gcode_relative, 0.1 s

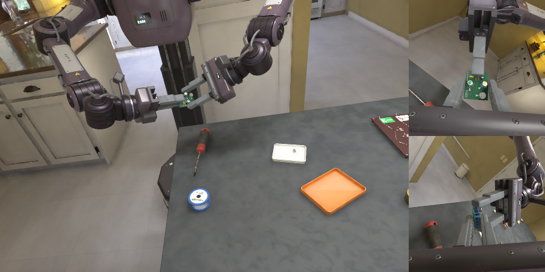R 532 127 190, -51 83 -24, 44 48 76, 12. L 521 155 189, 1 -91 -41, -75 -28 60, 39. Camera 1172 293 537, -79 -14 -59, -6 99 -16

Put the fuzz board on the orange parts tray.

T1 G91 G1 X0.0 Y0.0 Z0.0 A0.0 B0.0 C0.0 S30.2
T2 G91 G1 X0.3 Y0.2 Z-0.2 A0.0 B0.0 C0.0 S31.2
